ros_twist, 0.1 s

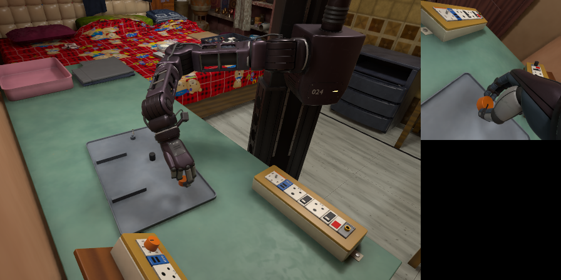R 323 -476 63, 1 0 -100, 87 50 1, 21, tips 13 20 105, 20 53 105, 6 54 106, -8 34 48, -18 34 44. Base. Camera 845 -505 568, -80 15 -58, 15 99 4

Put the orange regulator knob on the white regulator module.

twist: {linear: {x: 0.007, y: 0.167, z: 0.101}, angular: {x: 0.00, y: -0.01, z: 0.97}}
gripper: {position: 0.006}
thumb: {thumb_x: 0.000, thumb_y: 0.000, thumb_z: 0.000}
index: {index_x: 0.000, index_y: 0.000, index_z: 0.000}
middle: {middle_x: 0.000, middle_y: 0.000, middle_z: 0.000}
ring: {ring_x: 0.000, ring_y: 0.000, ring_z: 0.000}
little: {little_x: 0.000, little_y: 0.000, little_z: 0.000}
cmd_vel: {linear: {x: 0.000, y: 0.000}, angular: {z: 0.00}}
